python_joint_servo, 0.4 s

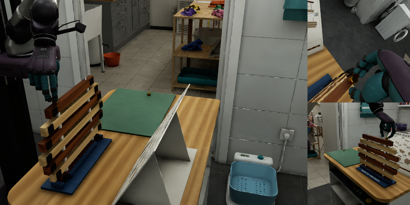R joints 10 44 -54 80 34 38 3, 496 -440 309, -1 2 -100, 39 -92 -2, 29, tips 15 25 124, 23 69 125, 6 69 125, -10 40 66, -21 39 60. Torso joints 752. Base. Camera 1011 -1160 689, -26 86 -44, 96 28 0
arm.servo_j([0.168, 0.767, -0.936, 1.402, 0.593, 0.661, 0.045])
arm.gripper.move(0.029)
arm.move_thumb(0.015, 0.025, 0.124)
arm.move_index(0.023, 0.069, 0.125)
arm.move_middle(0.006, 0.069, 0.125)
arm.move_ring(-0.010, 0.040, 0.066)
arm.move_little(-0.021, 0.039, 0.060)
torso.move(0.752)
base.move(0.000, 0.000, 0.000)

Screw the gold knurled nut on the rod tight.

arm.servo_j([0.695, 0.656, -0.347, 1.315, 0.817, 0.803, -1.069])
arm.move_index(0.024, 0.069, 0.125)
arm.move_little(-0.021, 0.039, 0.059)
